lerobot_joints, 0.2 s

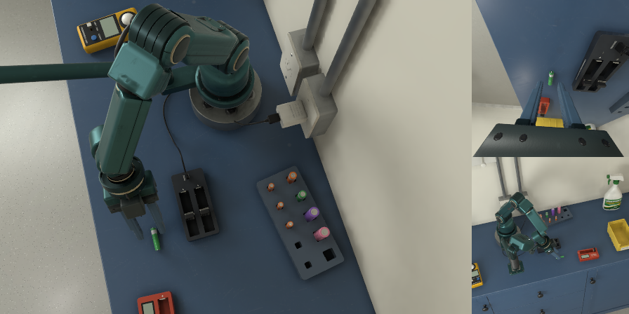R joints 51 26 112 41 31 -85, 234 -211 893, 44 0 -90, -1 100 0, 30. Camera 373 -89 1701, -27 8 -96, 28 96 0
{"j1.pos": 51.0, "j2.pos": 26.3, "j3.pos": 112.1, "j4.pos": 41.4, "j5.pos": 31.3, "j6.pos": -85.3, "grip.pos": 38}

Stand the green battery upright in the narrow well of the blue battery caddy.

{"j1.pos": 51.4, "j2.pos": 30.2, "j3.pos": 112.4, "j4.pos": 46.4, "j5.pos": 28.5, "j6.pos": -91.3, "grip.pos": 38}
